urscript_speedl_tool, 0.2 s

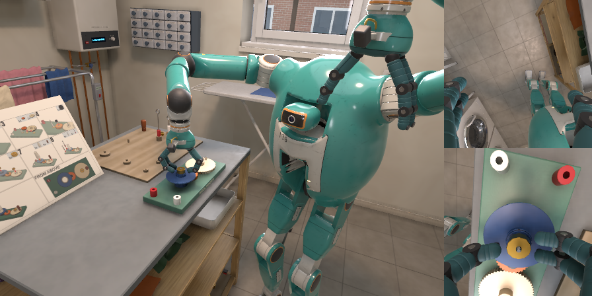R -107 466 804, 2 100 0, -98 2 18, 38, tips 0 -28 129, 12 27 131, -12 27 131. L 250 135 483, 0 100 0, -65 0 76, 126, tips 0 75 145, 12 -74 147, -12 -74 147. Base. Camera 540, 2 42 91, 100 -5 0

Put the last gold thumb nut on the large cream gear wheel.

speedl(in_tool([0.000, -0.001, -0.031, 0.00, 0.00, 0.00]), a=5) # right
rq_move(179) # right
set_thumb([0.000, 0.000, 0.000]) # right
set_index([0.000, 0.000, 0.000]) # right
set_middle([0.000, 0.000, 0.000]) # right
speedl(in_tool([0.000, 0.000, 0.000, 0.00, 0.00, 0.00]), a=5) # left
rq_move(0) # left
set_thumb([0.000, 0.000, 0.000]) # left
set_index([0.000, 0.000, 0.000]) # left
set_middle([0.000, 0.000, 0.000]) # left
set_base([0.000, 0.000, 0.00])
